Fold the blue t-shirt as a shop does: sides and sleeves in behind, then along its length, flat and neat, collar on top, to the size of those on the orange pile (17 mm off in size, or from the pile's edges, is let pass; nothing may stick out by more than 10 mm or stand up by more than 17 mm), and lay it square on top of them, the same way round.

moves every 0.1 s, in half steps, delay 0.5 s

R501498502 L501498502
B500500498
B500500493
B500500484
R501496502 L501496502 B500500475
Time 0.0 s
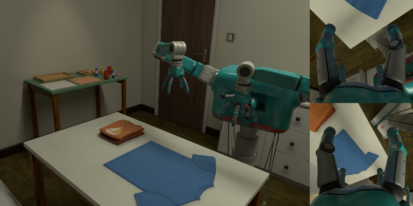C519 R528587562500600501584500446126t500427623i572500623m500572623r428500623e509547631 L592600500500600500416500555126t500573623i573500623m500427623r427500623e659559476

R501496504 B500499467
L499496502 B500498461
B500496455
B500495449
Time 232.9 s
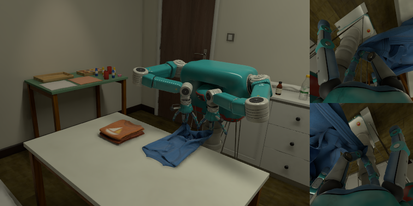C519 R549648594505599509546489588000t500494624i576500621m500508624r425500622e478584614 L582648568505599509454511412000t500499623i582500619m500491627r424500622e610589497

R504518499 L502520501
R502518499501500498500 L500520500
R501520498 L498520499502500501500
R499520496502500499500 L497518497e504504499
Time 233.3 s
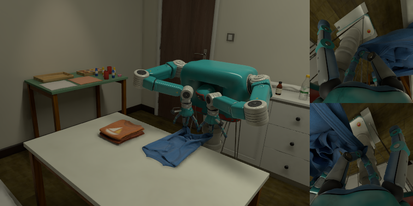C519 R550653593504599509546490588000t500494624i576500621m500508624r425500622e480587613 L583653569505599509454511412000t500499623i582500619m500491627r424500622e610593498

R498518493 L493520494502500501500e506506500
R496518493 L492520492502500499500
R496518493502500501500 L493520490
R494518490502500499500 L490520491502500499500
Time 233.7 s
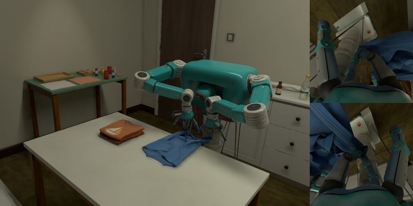C519 R551657593505599509545489589000t500494624i576500621m500508624r425500622e481590612 L583658569505599509455511411000t500499623i582500619m500491627r424500622e610597499

R494516490 L488518490
R496510493 L493510494
hold
hold
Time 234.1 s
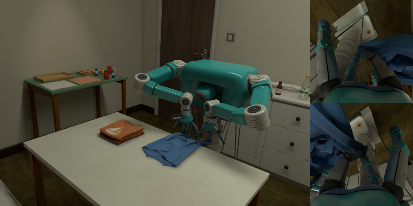C519 R550661592506599511545488589000t500494624i576500621m500508624r425500622e481593613 L581662568505599511455512412000t500499623i582500619m500491627r424500622e612598499

hold
hold
hold
hold
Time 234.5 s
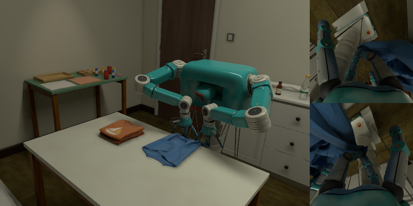C519 R549666589507599512545486588000t500494624i576500621m500508624r425500622e481595613 L579667566507599512455514412000t500499623i582500619m500491627r424500622e613600498

hold
R501498502t500514491i501500500m500482488r498500499 Lt500490493i502500499m500525484r498500499
Rt500501496i508500496m500495495r490500495 L501500502t500504498i507500495m500509492r490500495
R501500502t500487499i515500491m500511499r486500492 Lt500519501i510500493m500491496r485500491
R501500502t500483499i515500491m500517500r484500490 L501500502t500523502m500484497r487500492
R503498503t500481500i511500492m500520501r487500491 L503500503t500522500i507500494m500481498r492500494
R503498503t500490500i508500494m500512501r491500493 Lt500513500i503500497m500487500r495500496
R503498503i505500496m500505500r495500496 L503498503t500505499i503500497m500495500
R503498505502500501500 L503496503r497500497
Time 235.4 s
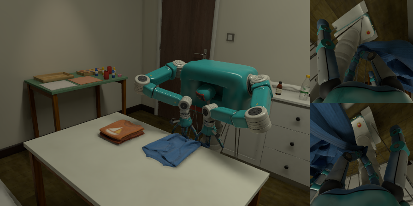C519 R549666589506599512545486588001t500493624i578500621m500508623r423500621e481596613 L579667566506599512455514412000t500500622i584500618m500491626r422500621e613601499

R505494505t500501500 L503494503t500499500i505500496r497500497
R505490505 L503488503r496500497
R504484507 L503482505r497500497
R504478507 L505476505i503500497
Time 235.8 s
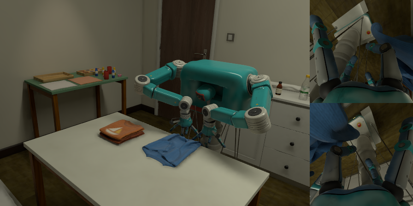C519 R550666590506599512545486588033t500476623i592500612m500523623r407500611e481596613 L579668566506599512455514412031t500522623i591500613m500478623r410500614e613601499

R507474506 L505472505i503500497r497500497
R507472506 L503470505i503500497r497500498
R503472505 L501470502
R501472502 L502470501i503500497
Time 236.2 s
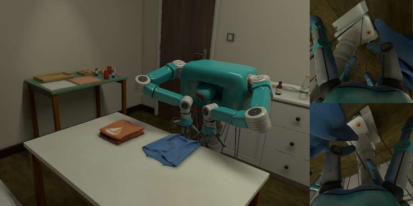C519 R550666591506599513545486588036t500475623i596500609m500525623r404500608e482596613 L580667567506599512455514412036t500525623i592500613m500475623r410500614e613601499

R502470501 L502470501i503500497r496500496
R500470500 L500468500
R498468501500502500500 L499466498
R498464501 L501464496e499470496
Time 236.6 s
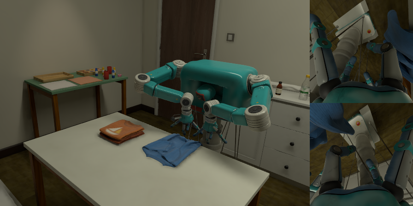C519 R551661592506599513545486588036t500475623i596500609m500525623r404500608e482593612 L581661568506599512455514412036t500524623i593500612m500475623r409500613e612598498

R498462501 L499462496502502501500
R498462501 L499460496
R496460501500502500500 L498458493
R494462500 L498460493
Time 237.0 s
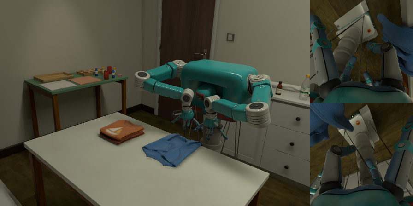C519 R551655592506599513545486588036t500475623i596500609m500525623r404500608e481589612 L581655567506599512455514412036t500524623i593500612m500475623r406500610e612594497

R496474499 L499474498
R500490500
L500498500
hold
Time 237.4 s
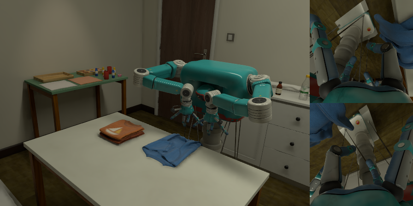C519 R550647592506599512545486588036t500475623i596500609m500525623r404500608e480584612 L580647566506599513454514412036t500524623i592500612m500475623r404500608e612587496

hold
hold
hold
R490492476498502501500 L496492484498494501500
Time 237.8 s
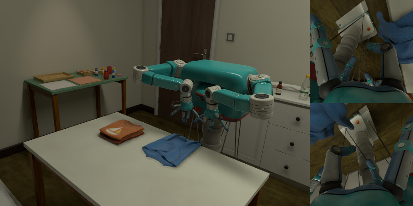C519 R549642592507599512546486588036t500475623i596500609m500525623r404500608e479581613 L580642565506599513455514412036t500524623i592500612m500475623r404500608e613584496

R480488453497506503500 L491486466496486501500
R476486444497506503500 L488484459498482501500
R478486444496506501500 L488484461498482501500
R478488446496506501500 L489486464498482501500
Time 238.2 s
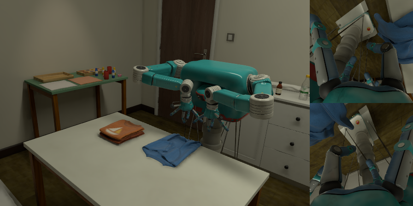C519 R549642592507599513546486588036t500475623i596500609m500525623r404500608e479581613 L580642565506599513454515412036t500524623i592500612m500475623r404500608e613584496

R477490448497506503500 L487486463496482501500
R477490448497506503500 L487488463496482499500
R477490448495506503500 L489488466498482499500
R477492448495506503500 L489490466498482501500
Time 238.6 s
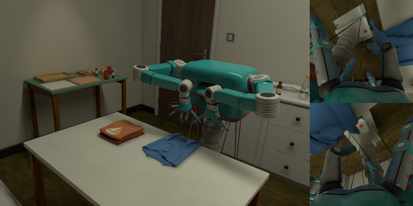C519 R546640584506599511549488586036t500475623i596500609m500525623r404500608e479579613 L578640559505599512462513408036t500524623i592500612m500475623r404500608e618581494

R477492448495506503500e509490490 L489490464496482501500
R477494448495506503500 L489492466496482501500
R477496450497506503500 L488494468498482501500
R478496452497508503500 L488496468498482501500
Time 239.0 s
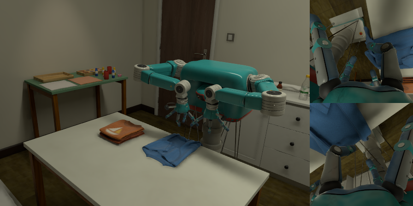C519 R541638572505599509553490584036t500475623i596500609m500525623r404500608e480578612 L575637551503599510475510404036t500524623i592500612m500475623r404500608e623579492

R479496450498508501500 L488498468498480501500
R479498450498508501500 L488498468500480500500
R477498450497510503500 L488498468502480501500r499500500
R477500450497510503500 L490498470502480501500e511494499
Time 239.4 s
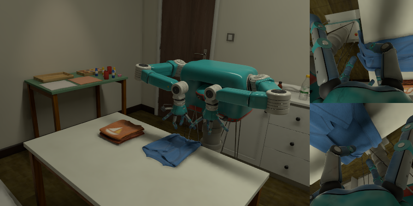C519 R535637559504600505557494582036t500475623i596500609m500525623r404500608e482576609 L572636542501600508491508401036t500524623i592500612m500475623r404500608e627577492

R476502452498510501500 L491498473502480501500
R474502451498512501500 L490498475503482503500r504500504
R476502452498512501500 L489500472503482503500
R480502453498510501500r499500499 L490500470502480501500r505500505
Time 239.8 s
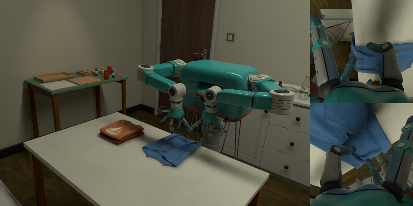C519 R530637548503600504562495578036t500475623i596500609m500525623r404500608e486577606 L569636534499600508506508400036t500524623i592500612m500475623r402500607e630577491

R480506453497510503500 L489500472502480501500r502500502
R478506452497510503500 L489502472502480501500
R478506452498508501500 L488504470502478501500
R477508454498508501500 L487504472501478502500
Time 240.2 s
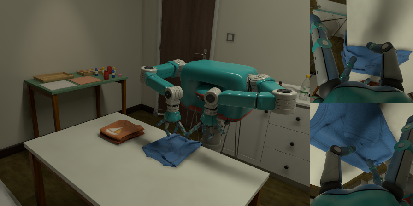C519 R525638537502600503568497573036t500475623i596500609m500525623r405500609e491578602 L566636527497600510522510403036t500524623i592500612m500475623r401500606e632576491

R477508454497510503500 L489504474501480502500
R481508457497510503500 L489504472502480501500
R486506469 L490504475502480501500
L494502486
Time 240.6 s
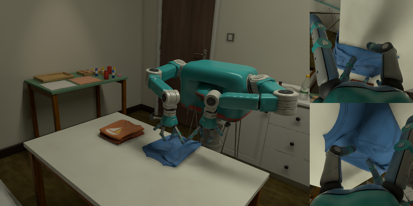C519 R520640526501600502573498568036t500475623i596500609m500525623r404500608e498580596 L563637520495599511537512408036t500524623i592500612m500475623r404500609e634577490

L499500498500496500500
R498496501499502502500
hold
hold
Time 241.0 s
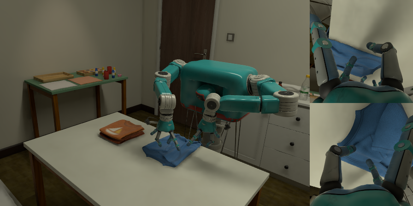C519 R516643517501600501577499563036t500475623i596500609m500525623r404500608e511583590 L560638514493599512551514415036t500524623i592500612m500475623r404500609e634578490

hold
R503498503 L503496503 B501500500
R507498506 L507496506 B503500500
R509498511 L507496510 B506500500
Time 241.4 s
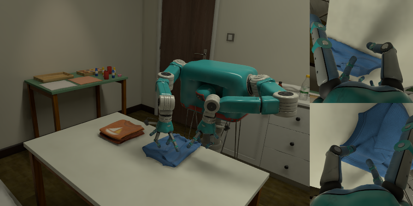C519 R515643516500600500578500563036t500475623i596500609m500525623r404500608e515583588 L559639513493599512554514417036t500524623i592500612m500475623r404500609e634579490

R511498513 L511498513 B508500500
R514498516e469492514 L513498514 B509500500
R519498520e472490511 L517496519 B511500500
R519498520 L519496522 B513500500
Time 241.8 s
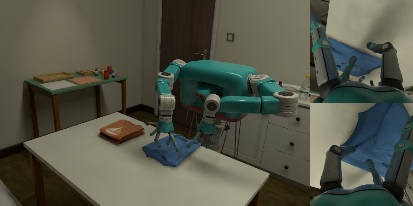C519 R515643516500600500578500563036t500475623i596500609m500525623r404500608e515583588 L560639513492599512554514417036t500524623i592500612m500475623r404500609e634579490

R519498522501500498500 L519498522 B514500500
R521498522 L521500522 B515500500
R523498523 L523496523 B516500500
R523498523 L521496522 B515500500
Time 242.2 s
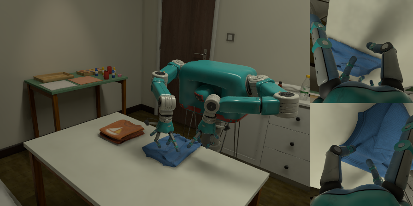C519 R515643516499600500578500563036t500475623i596500609m500525623r404500608e507583588 L560639513492599511554514417036t500524623i592500612m500475623r404500609e633579488

R523498523 L519498522 B514500500
R520496524 L521498522 B514500500
R519498522 L519498520 B514500500
R516498517 L516498519 B512500500
